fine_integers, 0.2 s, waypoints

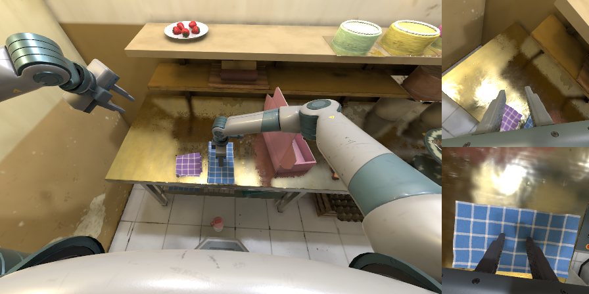R 574 26 14, 0 0 -100, -100 -2 0, 45. L 560 359 391, 55 1 -84, 67 -60 43, 41. Base. Head 3 54. Camera 128 6 762, 58 3 -81, 5 -100 0
57388,2615,1376,-22396,22011,58,4499,55959,35880,39059,25017,12454,7522,4095,0,0,0,498,9482

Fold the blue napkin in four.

57330,2764,1234,-22375,21986,-13,3969,55981,35904,39033,25018,12454,7516,4095,-7,-12,1,496,9482
